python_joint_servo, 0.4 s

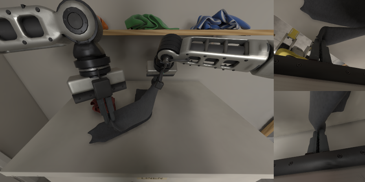R joints 108 30 -95 98 -113 78 -108, 569 -96 916, 66 -1 -75, 1 100 -1, 4. L joints 116 35 -89 114 125 -91 110, 315 75 920, -14 -11 -98, 49 -87 3, 4. Torso joints 224. Base. Head 0 32. Camera 130 0 1119, 85 0 -53, 0 -100 0
right.servo_j([1.882, 0.521, -1.655, 1.717, -1.981, 1.359, -1.884])
right.gripper.move(0.004)
left.servo_j([2.023, 0.611, -1.554, 1.993, 2.176, -1.581, 1.926])
left.gripper.move(0.004)
torso.move(0.224)
base.move(0.000, 0.000, 0.000)
head.move(-0.001, 0.560)

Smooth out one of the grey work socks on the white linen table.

right.servo_j([1.866, 0.521, -1.656, 1.705, -1.966, 1.351, -1.892])
left.servo_j([2.006, 0.625, -1.564, 2.026, 2.147, -1.549, 1.941])
